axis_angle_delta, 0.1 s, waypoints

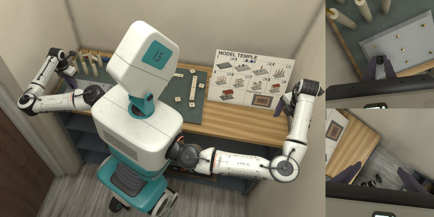R 441 -492 1119, 7 -6 -100, -64 -76 0, 128. L 175 618 914, 10 2 -99, 16 -99 0, 24. Base. Camera -369 -391 2030, 51 34 -79, 57 -82 2

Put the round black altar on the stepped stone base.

right position: 0.0 0.1 0.0
left rotation: -0.38 -0.92 -0.02 0.3; gripper: 3.6
base: 0.0 0.0 0.0
